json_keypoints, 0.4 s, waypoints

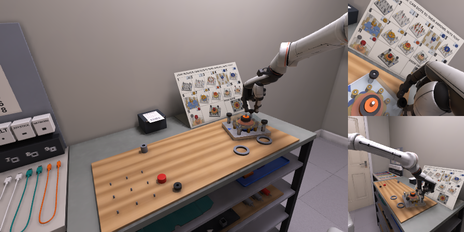R 584 -385 890, -1 2 -100, 94 -34 -2, 0, tips 6 53 177, 39 80 178, 9 63 99, -14 59 89, -30 57 80. Base. Camera 187 414 1257, 71 -56 -42, -65 -76 -8
{"arm": {"points": [585.5, -387.7, 1009.7, 574.8, -381.5, 890.0, 593.6, -388.3, 889.6], "thumb": [5.7, 52.7, 176.6], "index": [38.5, 79.9, 178.1], "middle": [9.1, 62.8, 99.1], "ring": [-14.2, 59.1, 88.6], "little": [-30.5, 57.4, 80.0]}, "base": [0.0, 0.0, 0.000]}

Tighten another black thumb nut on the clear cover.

{"arm": {"points": [585.3, -387.7, 1009.8, 574.6, -381.6, 890.0, 593.4, -388.4, 889.6], "thumb": [16.5, 55.0, 175.8], "index": [30.9, 76.6, 175.8], "middle": [9.0, 62.7, 99.1], "ring": [-14.3, 59.0, 87.7], "little": [-30.0, 57.5, 80.1]}, "base": [-0.1, 0.0, 0.000]}
